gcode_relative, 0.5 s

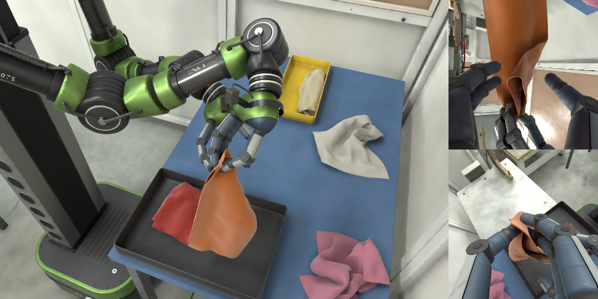R 628 -122 374, -32 -67 -66, -85 51 -11, 0, tips 0 -8 145, 12 4 146, -12 5 148. L 616 -59 298, 42 -81 -41, 89 46 0, 60, tips 0 39 146, 12 -38 147, -12 -38 147. Base. Camera 790 -508 892, -25 61 -75, 93 38 0

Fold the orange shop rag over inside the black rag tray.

T2 G91 G1 X0.3 Y0.0 Z0.4 A0.0 B0.0 C0.0 S50.3
T2 M100 (thumb) 0.0 -5.3 0.0
T2 M100 (index) 0.0 5.4 0.0
T2 M100 (middle) 0.0 4.9 0.0
